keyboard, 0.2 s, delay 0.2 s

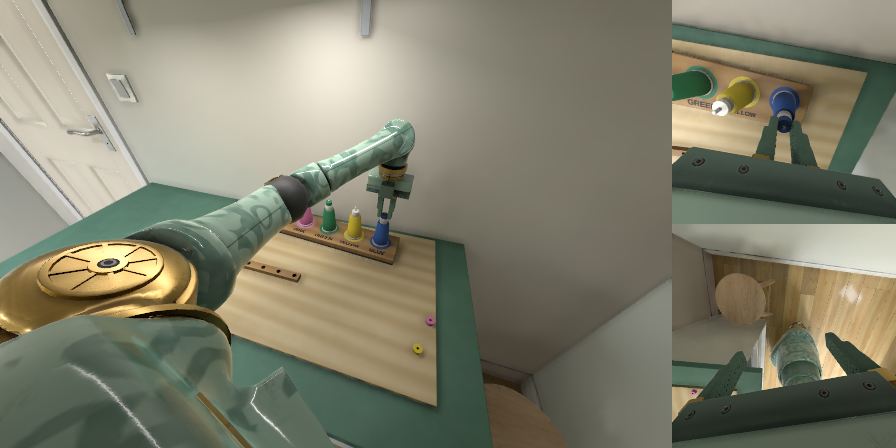R 446 326 -123, 0 100 -1, 3 -1 -100, 110. L 139 398 538, 0 100 1, 93 0 -38, 18. Base. Head 48 39. Camera 546, 0 63 78, 100 0 0

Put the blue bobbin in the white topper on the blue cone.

L> d1 f1 z15
